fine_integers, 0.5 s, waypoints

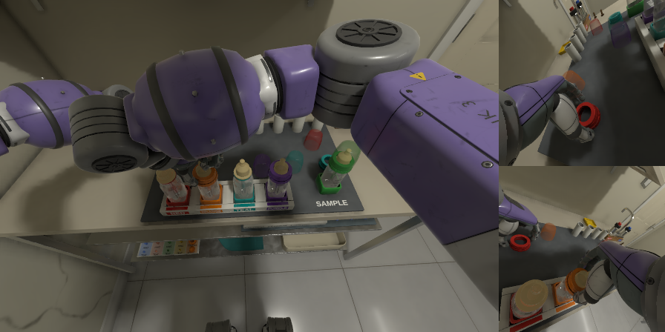R 418 89 145, 0 0 -100, 75 -66 0, 47, tips 10 16 124, 25 77 126, 6 79 125, -10 43 55. L 602 189 38, 0 0 -100, -52 86 0, 63, tips 15 -8 124, 24 -86 126, 6 -86 126, -10 -40 66. Base. Head -3 53. Camera 166 -4 488, 61 -3 -80, -5 -100 0
41817,8945,14515,28597,12953,11,4748,973,1551,12421,2490,7708,12552,602,7889,12545,-997,4306,5532,60156,18939,3834,-8402,30240,-7,6313,1469,-763,12425,2377,-8569,12573,616,-8583,12558,-993,-4030,6603,0,0,0,-477,9196

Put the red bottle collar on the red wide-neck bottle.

42826,5616,20844,27455,15217,27,6539,1439,674,12431,2392,8644,12552,607,8654,12552,-991,4134,6149,60159,18939,3134,-8407,30219,-13,3039,1662,-3404,12137,2287,-7159,12483,614,-6967,12370,-993,-4030,6302,-7,6,0,-480,9189
